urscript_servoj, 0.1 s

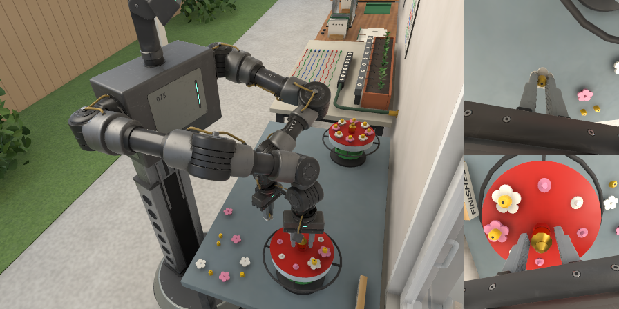R joints 94 -10 -126 59 -59 21 39, 590 -4 966, -1 0 -100, -83 -56 0, 40. L joints 79 10 -112 106 -69 -17 0, 400 81 889, -1 0 -100, -9 -100 0, 14. Torso joints 855. Base. Camera 884 -544 1805, -56 55 -62, 75 65 -10
servoj([1.6335, -0.1763, -2.1928, 1.0238, -1.0379, 0.3739, 0.6871]) # right
rq_move(163) # right
servoj([1.3814, 0.1728, -1.9594, 1.8583, -1.2109, -0.2916, 0.0082]) # left
rq_move(223) # left
set_torso([0.855])
set_base([0.000, 0.000, 0.0000])

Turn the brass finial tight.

servoj([1.6462, -0.1799, -2.2155, 1.0393, -1.0152, 0.3849, 0.1385]) # right
servoj([1.3829, 0.1736, -1.9583, 1.8620, -1.2124, -0.2916, 0.0105]) # left
rq_move(255) # left
set_torso([0.854])
set_base([0.000, 0.000, 0.0002])
